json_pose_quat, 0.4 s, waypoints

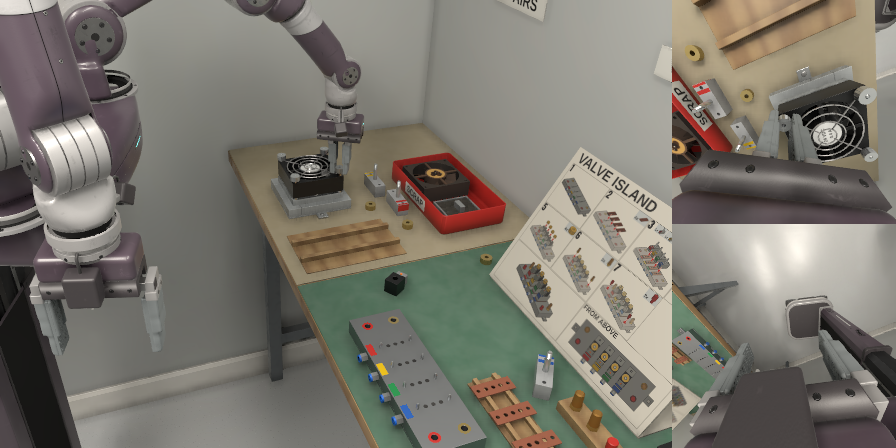R 218 -344 299, 0 0 -100, -100 -6 0, 94. L 482 426 102, 0 0 -100, -98 20 0, 18. Base. Camera 452 -876 799, 2 84 -55, 100 0 2
{"right": {"position": [0.218, -0.344, 0.299], "rotation": [0.001, -0.730, 0.684, -0.002], "gripper": 0.094}, "left": {"position": [0.482, 0.426, 0.102], "rotation": [0.003, -0.633, 0.774, 0.000], "gripper": 0.018}, "base": [0.000, 0.000, 0.000]}

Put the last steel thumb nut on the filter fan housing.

{"left": {"position": [0.483, 0.426, 0.102], "rotation": [0.001, -0.208, 0.978, -0.001], "gripper": 0.000}}
